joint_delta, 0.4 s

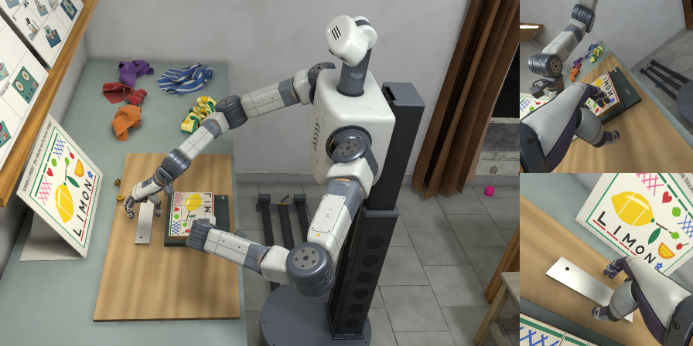R joints 61 12 -78 73 28 -69 66, 650 0 847, 0 0 -100, 100 0 0, 69, tips 15 5 124, 24 88 126, 6 89 125, -10 41 65, -21 39 60. L joints 59 62 -80 103 123 -50 -74, 447 173 898, 0 -25 -97, 2 97 -25, 58, tips 15 -10 124, 24 -83 126, 6 -84 126, -10 -40 66, -21 -39 59. Torso joints 729. Base. Camera 471 1317 2029, -11 -79 -61, -99 8 7

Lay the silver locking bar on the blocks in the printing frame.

R499501499502497498506499t500500500i500500500m500500500r500500500l500500500 L497507500504499509504499t500500500i500500500m500500500r500500500l500500499 B500500500
